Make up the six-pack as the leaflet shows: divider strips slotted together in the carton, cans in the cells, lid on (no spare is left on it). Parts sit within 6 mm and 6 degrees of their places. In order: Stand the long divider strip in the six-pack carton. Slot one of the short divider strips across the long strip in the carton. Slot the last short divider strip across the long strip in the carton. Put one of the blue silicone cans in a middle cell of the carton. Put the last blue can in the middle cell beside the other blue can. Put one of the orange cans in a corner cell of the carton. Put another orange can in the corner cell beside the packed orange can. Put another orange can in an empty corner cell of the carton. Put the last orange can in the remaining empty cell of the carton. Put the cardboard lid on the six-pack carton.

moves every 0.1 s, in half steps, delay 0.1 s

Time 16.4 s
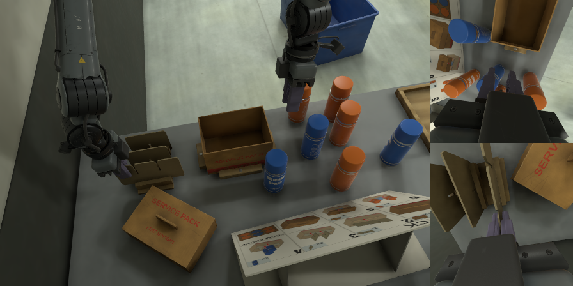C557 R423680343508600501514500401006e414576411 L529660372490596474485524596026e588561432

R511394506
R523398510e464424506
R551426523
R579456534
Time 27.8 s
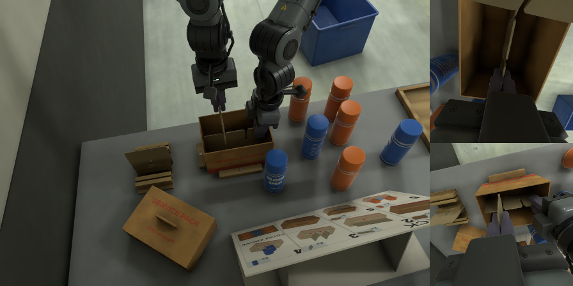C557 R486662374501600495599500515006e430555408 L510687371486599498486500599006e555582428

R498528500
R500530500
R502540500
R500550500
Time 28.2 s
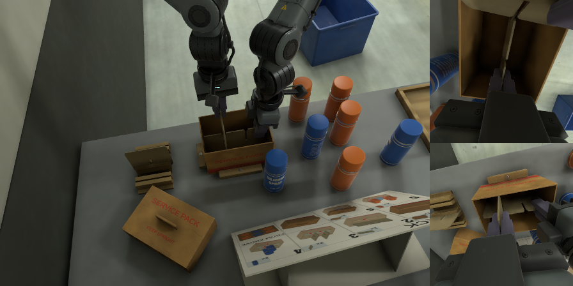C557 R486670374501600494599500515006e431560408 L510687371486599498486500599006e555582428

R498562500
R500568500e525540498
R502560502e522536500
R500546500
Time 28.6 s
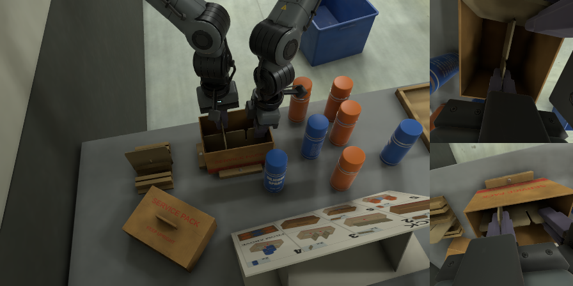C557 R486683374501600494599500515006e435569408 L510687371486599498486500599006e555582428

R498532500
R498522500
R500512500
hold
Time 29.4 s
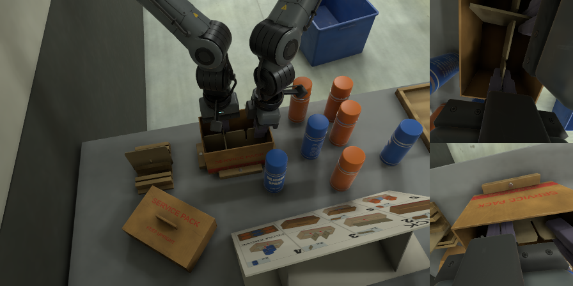C557 R486689374501600495599500515009e436572408 L510687371486599498486500599006e555582428

hold
hold
hold
R500486500 L500486500
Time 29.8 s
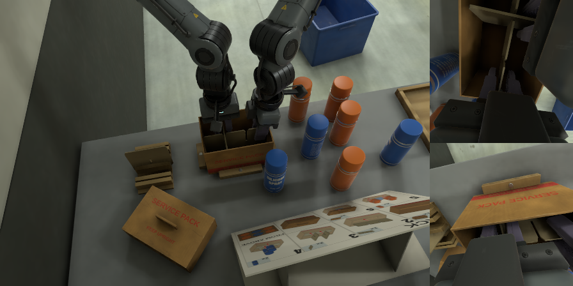C557 R486690374501600494599500515022e436573408 L510687371486599498486500599022e555582428

R500462500 L500462500
R500434498 L500436498e526452492
R498412498500502500500 L500412500e528436489
R491416494500510500504 L506402499500496500540
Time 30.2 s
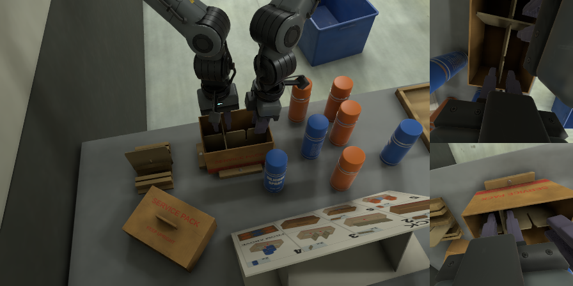C557 R486676374501600494599500514022e432563408 L510673371486599498486500599022e561573426

R477442492502524502500 L517406497500490502540
R469470491502532500500 L529432495499480506540
R466492486500534500500 L544470493497472508540
R464502488500536500500 L552498493496468510540
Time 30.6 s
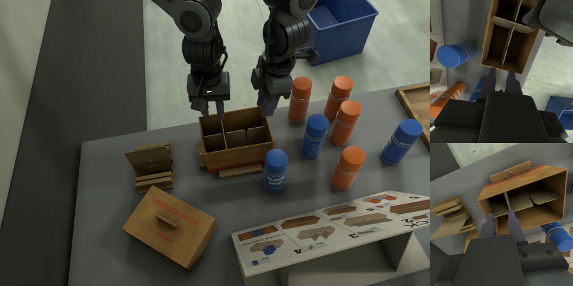C557 R480668372500600494600500492026e426559408 L517659369483598493472502596038e573565428

R465504490502536500500 L554508491494466509534
R464504486502536500500 L555508489494464509500
R464502486500536500500 L554508491494464509500
R464504488500536500500 L554508491494466509500
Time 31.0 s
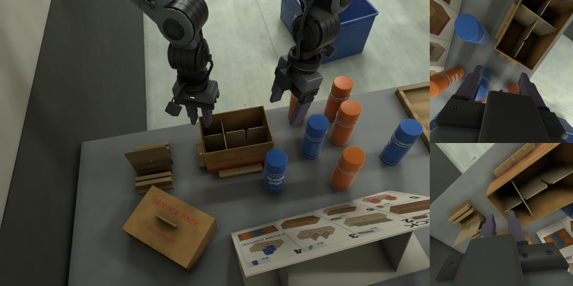C557 R471669369498600495592500462026e421562409 L530661367479596483444503583072e588569432

R466504488500536500500e486502502 L553506489494466509500e552508525
R466502486500536500500 L555506489494466509500
R466502486500536500500 L555506489494466509500
R464504488500536500500 L546506492496472510500
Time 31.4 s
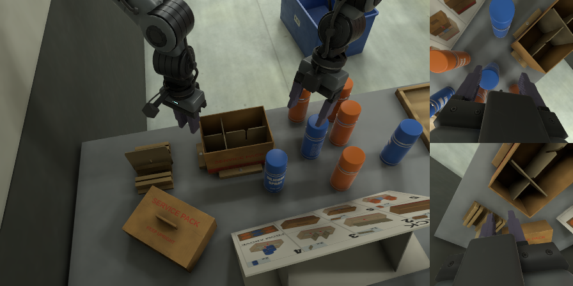C557 R464669366497600496580500440026e417563409 L541662365478594474426501568072e599571438

R464504488500536502500 L534504494497480508500
R464502486500536500500 L519502495497488504500
R466502488500536500500 L508500499
R464504488502536500500 L500500500500498500500
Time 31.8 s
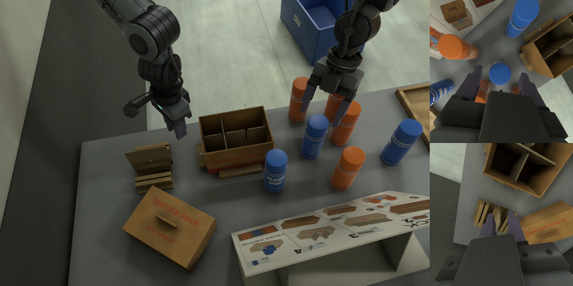C557 R456670363496600497560500420026e413565410 L546662364477593470420500560072e603573441

R466504486500536500500
R466502486500536500500
R466502488500534500500
R466504488500534500500
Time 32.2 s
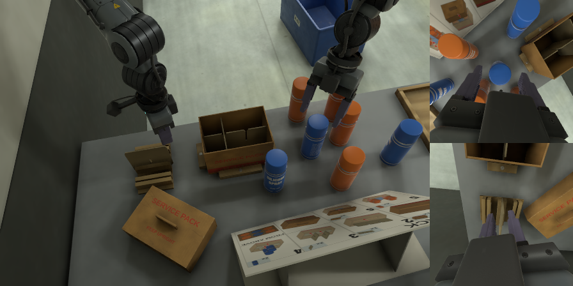C557 R448671361495600498536500407026e410567411 L546662364478593470419500559072e603573441

R466502488500534500500
R471510489500528500500
R483522495500518500500
R492522499500510500500
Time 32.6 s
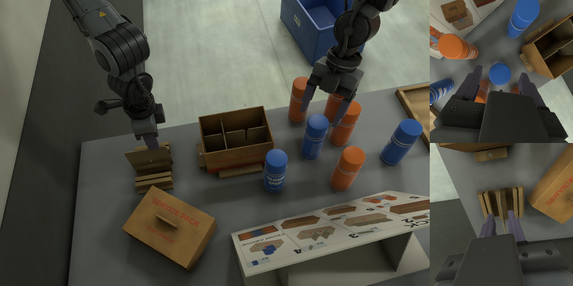C557 R442673359495600500516500401026e408570412 L546662364478593470420500559072e603573441

R498510498
L500500500
hold
hold
R500522500
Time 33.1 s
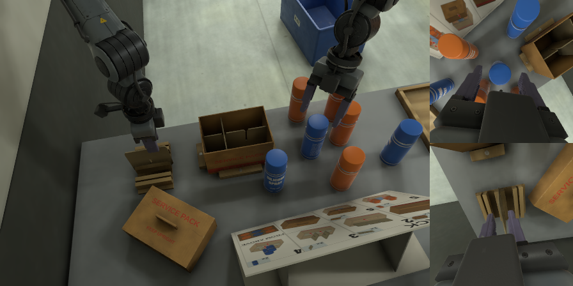C557 R442675358495600500514500401026e408571412 L546662364478593470420500559072e603573441

R500544500500500502500
R500554502e520524499
R500552500500500500474
R498538500
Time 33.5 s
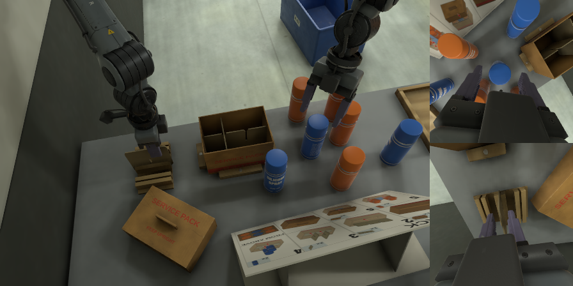C557 R442684358494600500514501401026e413577412 L546662364478593470419500559072e603573441

R498524502
R500510500
R500504500
hold
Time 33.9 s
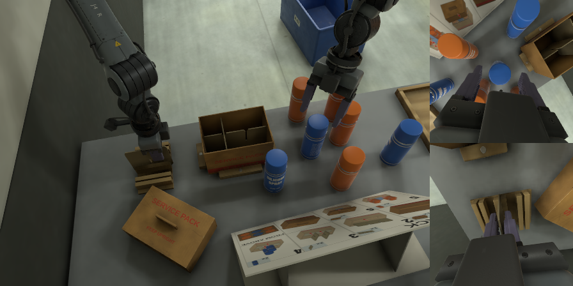C557 R442688358494600500514501401007e414579412 L546662364478593470420500559072e603573441

hold
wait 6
R500476502
R500448502
R498420500500500500500
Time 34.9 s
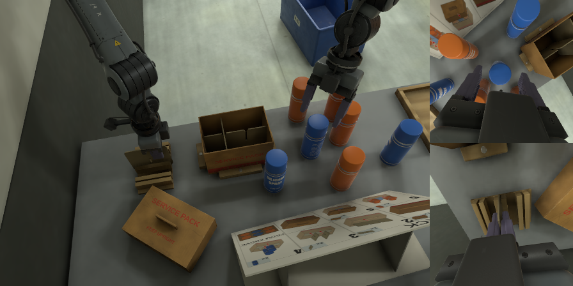C557 R442685359494600499515500401006e411575412 L546662364478593470419500559072e603573441

R500404498
R502396500500498500500
R510400504502494500500e486440502
R525422508502482500500e498450500
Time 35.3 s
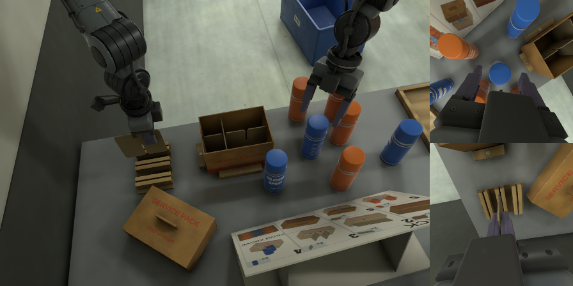C557 R443661359495600499517500401006e405563413 L546662364478593470420500559072e603573441

R539448511502470500500e509464497
R546476514500464500500
R548494515500464500500
R548500516500464500500
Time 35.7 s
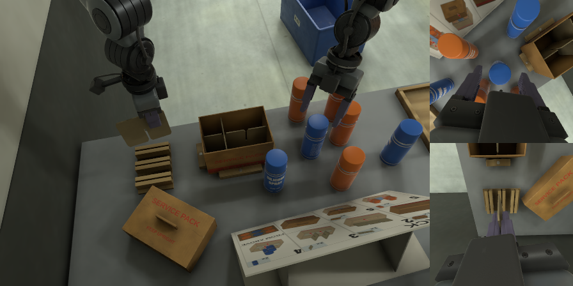C557 R451654361495600498538500407006e408558412 L546662364478593470420500559072e603573441

R548500515500464500500
R548500515500462500500
R548500515500464500500
R548500515500464500500
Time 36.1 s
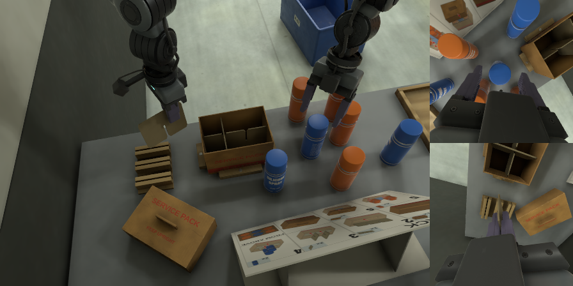C557 R461654365495600496562500422006e414557410 L546662364478593470420500559072e603573441

R546500514500464498500
R546500514500464498500
R548500515500464500500
R548500515500464500500e533486496
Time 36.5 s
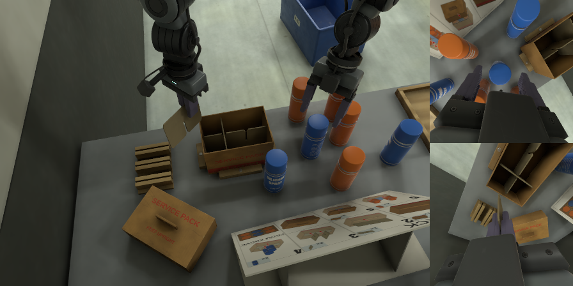C557 R472654368497600495582500442006e420556409 L546662364478593470420500559072e603573441

R548500516500464500500e535490496
R546500516500464500500e529496497
R546500516500464500500e533494498
R548498515500464500500
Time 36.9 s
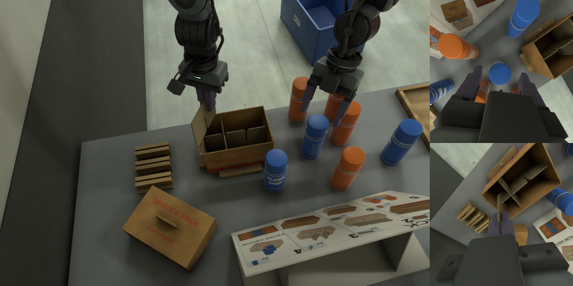C557 R484654372498600495596500471006e427554408 L546662364478593470420500559072e603573441

R548498515500464500500
R546500514500464500500
R546500514500464500500
R546502514500466498500
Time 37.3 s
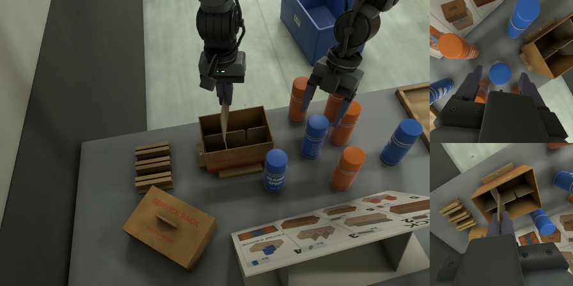C557 R495654375500600495600500499006e435553408 L546662364478593470420500559072e603573441

R540508513500470498500
R525522508500480500500
R511534504500492500500
R502524500
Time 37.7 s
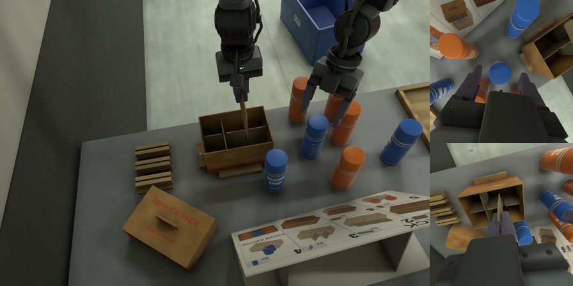C557 R501657377501600495599500514006e440555408 L546662364478593470420500559072e603573441

R500508500
hold
hold
R500510500500498502500
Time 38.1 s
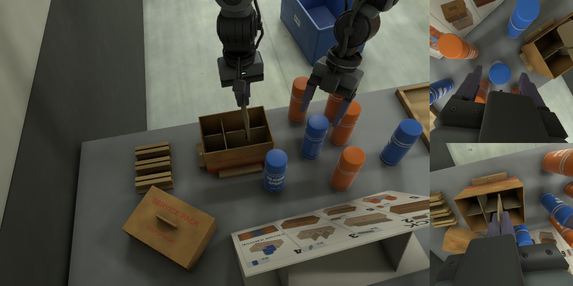C557 R501659377501600495599500514006e440556408 L546662364478593470420500559072e603573441

R500518500
R502524500498498500500
R500528498
R500530500
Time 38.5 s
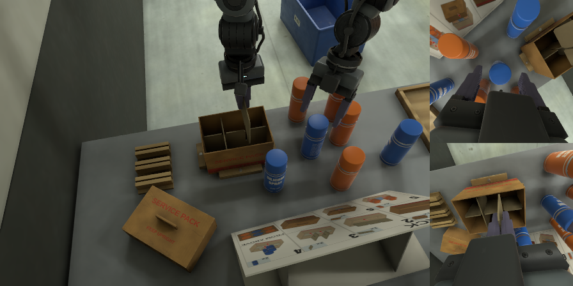C557 R501664377501600494599500516006e442559408 L546662364478593470420500559072e603573441

R500530500
R500538500
R500550500
R502562500
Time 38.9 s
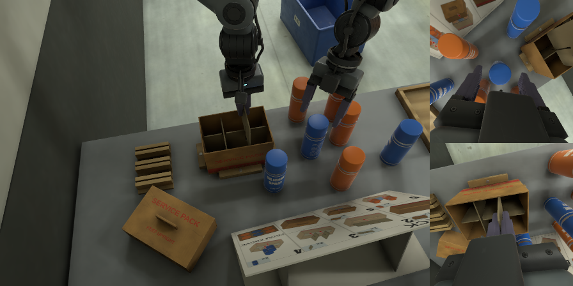C557 R501673377501600494599500516006e444565408 L546662364478593470420500559072e603573441

R500568500 L500502500
R500562500 L500518500
R500548500e517528505 L500532500498502500500
R500534500 L500538500
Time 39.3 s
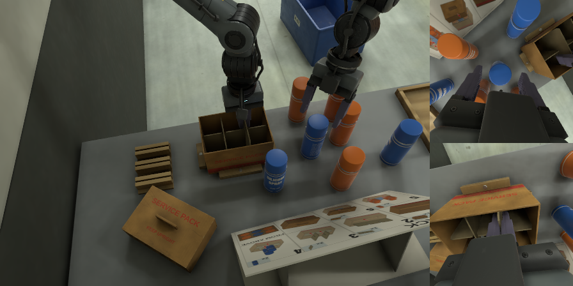C557 R501686376501600494599500515006e448574409 L546665364478593470420500560072e602575441

R500522500 L502534498500500500460
L500526500500498500460
R500504500 L500516500500500500460
L500508500500500500460
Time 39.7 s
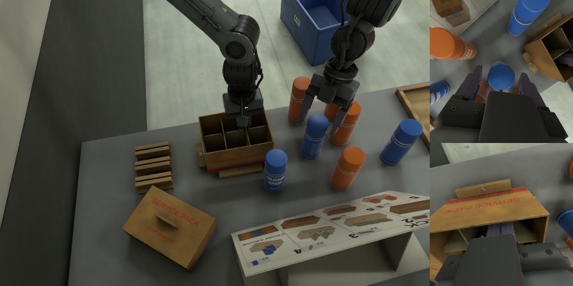C557 R501689376501600494599500516006e448575410 L546671364478593470420500560061e601578441

L500502500500500500460
L500502502500500500490
L500502502500500500490
L500502502500500500490
hold
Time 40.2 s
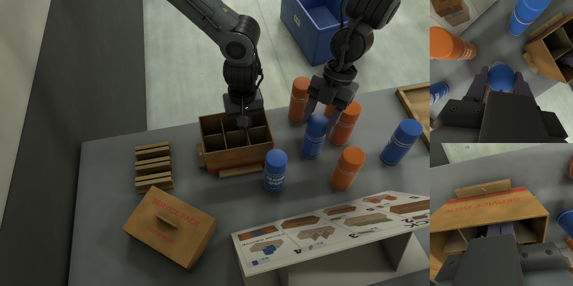C557 R501689376501600494599500516006e449576410 L546672364478593470420500560050e601578441

hold
hold
hold
R498502502500500500516
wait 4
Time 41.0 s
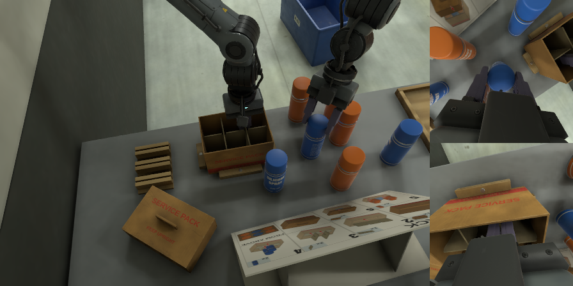C557 R501690377501600494599500516022e448576410 L546672364478593470420500560050e601578441

hold
hold
hold
R500486500
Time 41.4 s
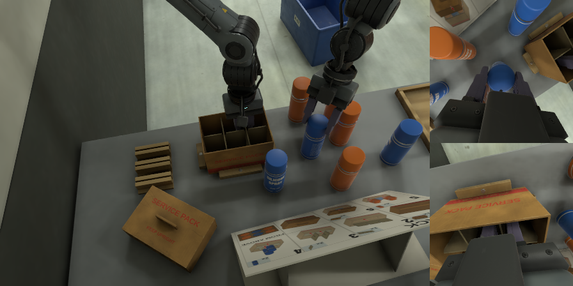C557 R501690377501600494599500516022e448576410 L546672364478593470420500560050e601578441

R500460500
R498432498500502500508
R494410497502506500500
R480420497504516499500
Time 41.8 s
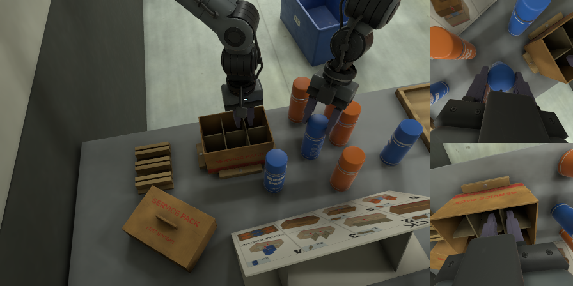C557 R500673376501600494599500512022e444566408 L546672364478593470420500560050e601578441

R467454492507528497500
R459484491509534497500
R457496492509536497500
R457498490507536497500 L500488500
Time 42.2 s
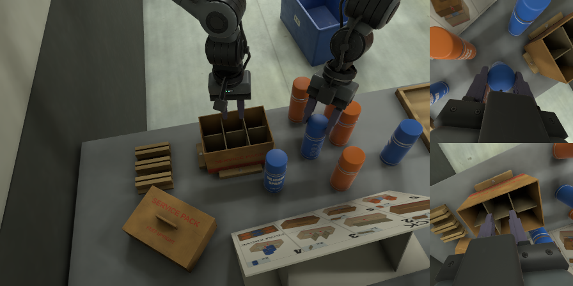C557 R492669374502600499599498489030e434564408 L546672364478593470420500560050e601578441

R457500488507536497500 L500466500
R457498488509538497500e465502502 L499438496e510462500
R455498488509538497500e463500504 L502414498e517450505
R458498487507536497500 L498402498e515452505
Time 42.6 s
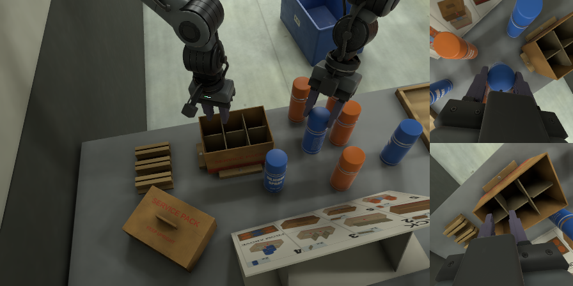C557 R481669372505600504591497458030e426565408 L546657364478593470420500560050e604571441

R459500489507536497500 L492402499e506450499
R457498488507536495500 L476408498
R458496487507536495500 L454418494
R455500488509536497500 L430440494
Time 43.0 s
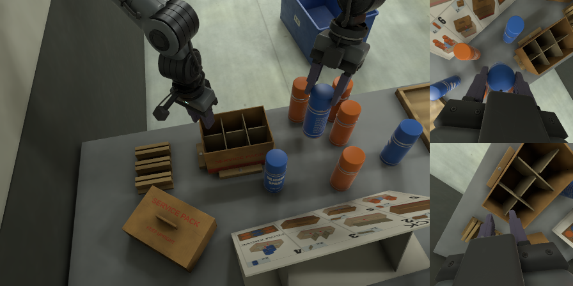C557 R473669369510599507578497437030e417567409 L541640364478593470420500560050e603562440

R458498487509536497500 L412464495
R460500485507536497500 L404484493e433488464
R462502483505536497500 L400494493
R467502478503538494500 L400496493
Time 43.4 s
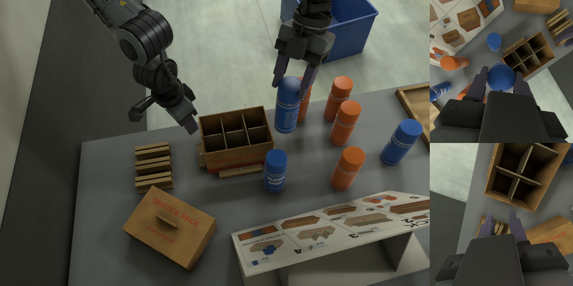C557 R464669366514599509557499418030e410569411 L520635362478593470420500560050e589559432

R472502473503538494500 L402498493500500502500
R475502471501536494500 L406502492
R477504470499536494500 L414508493
R475504469499536494500 L436518497e443506488
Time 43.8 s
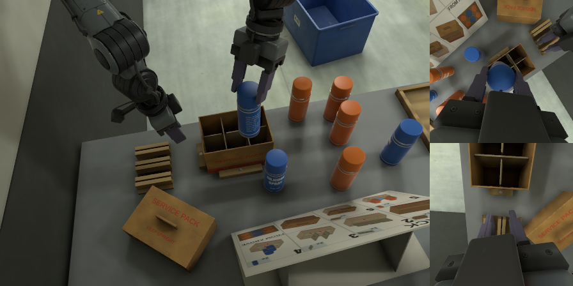C557 R458669360521598505531498405030e405572413 L499636361477593470420499560050e572561427

R477506470501536494500 L470528499e472508495
R477506468501538494500 L496526497
R479504468499538494500 L504514499
R475502467499536494500
